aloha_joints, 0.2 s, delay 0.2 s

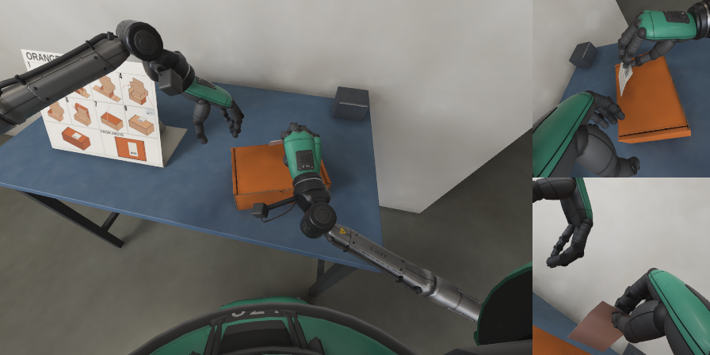R joints 6 36 -46 125 -67 -52 86, 478 -90 187, 87 4 -50, 50 2 87, 0, tips 15 41 123, 20 50 125, 4 53 125, -12 49 120, -27 49 109. L joints 77 41 -71 97 90 -70 -15, 486 68 206, -11 8 -99, -38 92 11, 59, tips 15 -10 124, 21 -83 125, 4 -84 125, -13 -85 122, -27 -83 111. Torso joints 303. Base. Head -5 50. Camera 105 -7 549, 59 -6 -81, -9 -100 1
[1.339, 0.724, -1.233, 1.691, 1.562, -1.230, -0.256, 0.61, 0.015, -0.010, 0.124, 0.021, -0.083, 0.125, 0.004, -0.084, 0.125, -0.013, -0.085, 0.122, -0.027, -0.083, 0.111, 0.104, 0.633, -0.802, 2.175, -1.175, -0.911, 1.506, 0.00, 0.015, 0.041, 0.123, 0.020, 0.050, 0.125, 0.004, 0.053, 0.125, -0.012, 0.049, 0.120, -0.027, 0.049, 0.109, 0.303, 0.000, 0.000, 0.000, -0.088, 0.874]

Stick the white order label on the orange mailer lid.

[1.339, 0.724, -1.233, 1.692, 1.562, -1.230, -0.255, 0.61, 0.015, -0.010, 0.124, 0.021, -0.084, 0.125, 0.004, -0.084, 0.125, -0.013, -0.085, 0.122, -0.028, -0.087, 0.109, 0.080, 0.613, -0.815, 2.112, -1.242, -0.913, 1.568, 0.00, 0.017, 0.055, 0.117, 0.020, 0.039, 0.120, 0.004, 0.048, 0.122, -0.012, 0.050, 0.121, -0.027, 0.050, 0.109, 0.303, 0.000, 0.000, 0.000, -0.086, 0.874]
